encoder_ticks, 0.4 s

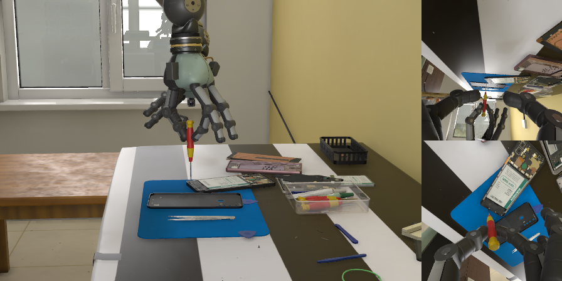R joints 96 -14 -119 104 -66 -1 -120, 335 75 808, 4 -10 -99, 83 -55 9, 6, tips 0 -12 144, 23 78 145, 0 11 146, -23 78 145. L joints 76 81 -119 112 -30 24 -63, 348 271 789, 0 -71 -71, 100 0 0, 29, tips 0 24 129, 23 -102 129, 0 -23 131, -23 -103 129. Torso joints 726. Base. Camera 322 -1054 1051, 4 97 -22, 100 -4 0
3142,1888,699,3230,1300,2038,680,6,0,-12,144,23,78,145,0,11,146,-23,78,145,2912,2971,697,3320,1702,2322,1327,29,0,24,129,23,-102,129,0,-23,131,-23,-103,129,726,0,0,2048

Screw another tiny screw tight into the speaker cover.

3179,1881,663,3276,1363,1994,264,0,0,6,136,23,78,145,0,-18,130,-23,78,145,2910,2969,696,3318,1704,2322,1327,29,0,24,129,23,-102,130,0,-23,131,-23,-103,129,727,0,0,2048
